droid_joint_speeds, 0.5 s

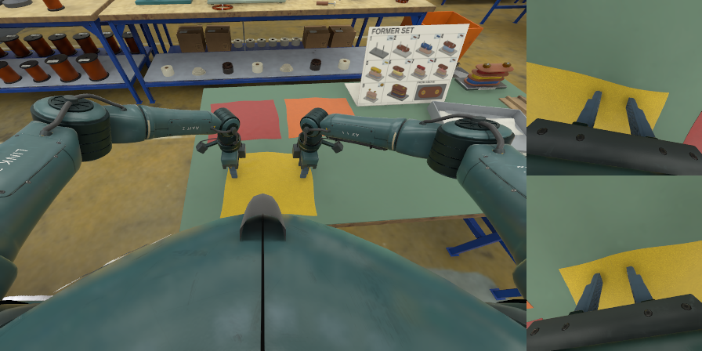R joints 70 23 -98 68 -102 69 -42, 523 -139 853, 0 0 -100, -100 -1 0, 42. L joints 77 16 -111 65 -91 62 -38, 523 99 853, 0 -1 -100, 100 0 0, 42. Torso joints 502. Base. Head 0 55. Camera 100 0 1419, 57 0 -82, 0 -100 0

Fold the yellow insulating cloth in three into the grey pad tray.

[0.00, 0.00, 0.00, 0.00, 0.00, 0.00, 0.00, 0.67, 0.00, -0.01, -0.01, 0.00, -0.01, 0.01, 0.01, 0.69, 0.000, 0.000, 0.000, 0.000, 0.00, 0.00]
